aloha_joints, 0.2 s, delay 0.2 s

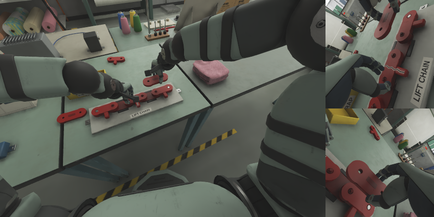R joints 157 -4 21 104 8 -14 -1, 542 -51 103, 4 0 -100, 96 26 4, 43, tips 12 13 104, 20 68 105, 6 68 105, -8 36 47. L joints 142 26 57 123 54 3 -7, 469 86 62, 1 0 -100, -98 20 -1, 28, tips 14 -24 103, 19 -64 105, 5 -64 104, -8 -34 53. Torso joints 535. Base. Camera 124 -10 458, 57 -9 -82, -15 -99 0
[2.478, 0.449, 0.994, 2.147, 0.940, 0.053, -0.117, 0.34, 0.014, -0.024, 0.103, 0.019, -0.064, 0.105, 0.005, -0.064, 0.104, -0.008, -0.034, 0.053, 2.748, -0.062, 0.372, 1.822, 0.140, -0.237, -0.015, 0.53, 0.012, 0.013, 0.104, 0.020, 0.068, 0.105, 0.006, 0.068, 0.105, -0.008, 0.036, 0.047, 0.535, 0.000, 0.000, 0.000]

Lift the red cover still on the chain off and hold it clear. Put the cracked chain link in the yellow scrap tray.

[2.484, 0.281, 0.994, 2.047, 1.079, -0.009, 0.208, 0.67, 0.013, -0.006, 0.104, 0.020, -0.073, 0.105, 0.005, -0.072, 0.105, -0.008, -0.034, 0.056, 2.709, 0.015, 0.275, 1.676, 0.093, -0.404, -0.149, 0.35, 0.015, 0.045, 0.094, 0.019, 0.051, 0.102, 0.005, 0.050, 0.100, -0.008, 0.035, 0.047, 0.536, 0.000, 0.000, 0.000]
